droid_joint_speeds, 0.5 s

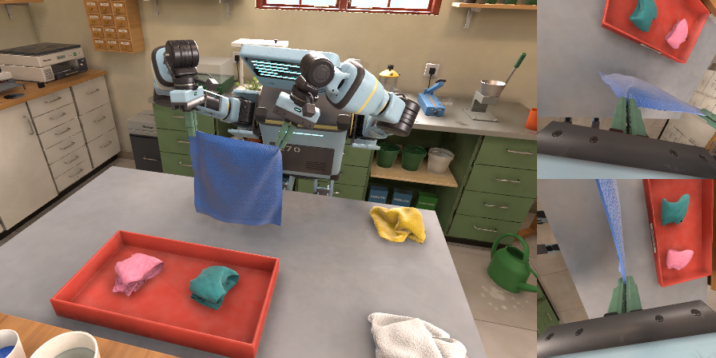R joints 155 43 -83 81 109 -112 -45, 535 -271 1115, 11 9 -99, 99 0 11, 3. L joints 149 12 -75 69 -67 95 -110, 541 -13 1115, 7 -37 -93, 7 -93 37, 4. Torso joints 285. Base. Camera 1348 124 1476, -85 -18 -50, -22 98 2

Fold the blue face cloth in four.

[0.00, 0.00, 0.00, 0.00, 0.00, 0.00, 0.00, 0.98, 0.00, 0.00, 0.00, 0.00, 0.00, 0.00, 0.00, 0.99, 0.000, 0.000, 0.000, 0.000]
